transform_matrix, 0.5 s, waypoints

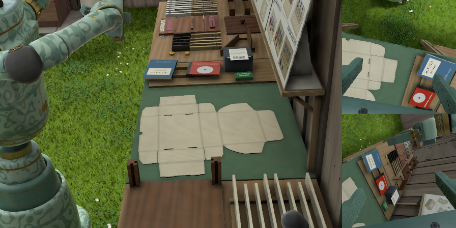R 477 -19 1233, 4 93 -37, 9 36 93, 110. L 426 202 1165, 0 0 -100, 0 100 0, 110. Base. Camera 731 -1510 1759, -7 86 -51, 100 4 -7
right matrix: -0.995 0.086 0.043 0.477 0.071 0.361 0.930 -0.019 0.065 0.929 -0.365 1.233; gripper: 0.110
left matrix: -1.000 -0.001 -0.001 0.426 -0.001 1.000 0.002 0.202 0.001 0.002 -1.000 1.165; gripper: 0.110
base: 0.000 0.000 0.000

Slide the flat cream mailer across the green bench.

right matrix: -0.759 0.377 0.531 0.590 0.480 -0.227 0.847 -0.048 0.440 0.898 -0.009 1.237
left matrix: -1.000 -0.001 -0.002 0.427 -0.001 1.000 0.002 0.202 0.002 0.002 -1.000 1.165
